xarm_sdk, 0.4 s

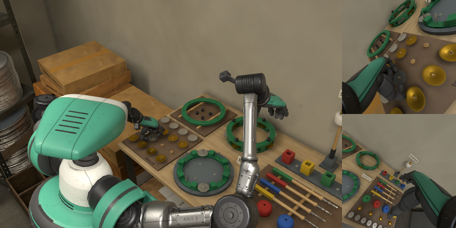R 535 -307 417, 0 0 -100, 100 0 0, 96, tips 15 -12 123, 21 106 124, 4 106 125, -13 107 122, -28 104 102. L 529 266 15, 0 1 -100, -94 35 0, 23, tips 16 -20 106, 17 -73 107, 6 -43 69, -10 -42 61, -21 -40 55. Base. Camera -223 -769 1107, 52 61 -60, 73 -68 -6
right.set_servo_cartesian([535.4, -306.7, 417.3, 179.9, -0.1, 90.0])
right.set_gripper_position(850)
right.move_thumb(15.0, -12.0, 123.1)
right.move_index(21.1, 105.6, 124.2)
right.move_middle(4.0, 106.3, 125.3)
right.move_ring(-12.5, 106.7, 121.6)
right.move_little(-28.1, 104.4, 102.2)
left.set_servo_cartesian([528.7, 265.5, 14.9, 180.0, 0.6, -110.5])
left.set_gripper_position(205)
left.move_thumb(16.4, -20.2, 106.4)
left.move_index(16.5, -73.3, 107.2)
left.move_middle(6.3, -43.5, 68.7)
left.move_ring(-10.3, -41.6, 60.9)
left.move_little(-21.2, -40.5, 55.0)
base.move(0.0, 0.0, 0.0)

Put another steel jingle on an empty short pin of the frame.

right.set_servo_cartesian([535.4, -306.6, 417.4, 179.9, -0.1, 90.0])
left.set_servo_cartesian([530.2, 259.5, 37.4, 180.0, 0.6, -110.5])
left.set_gripper_position(175)
left.move_thumb(16.4, -22.7, 105.6)
left.move_index(16.4, -71.1, 106.7)
left.move_middle(6.3, -43.5, 69.2)
left.move_ring(-10.5, -41.7, 60.8)
left.move_little(-20.7, -40.6, 54.8)
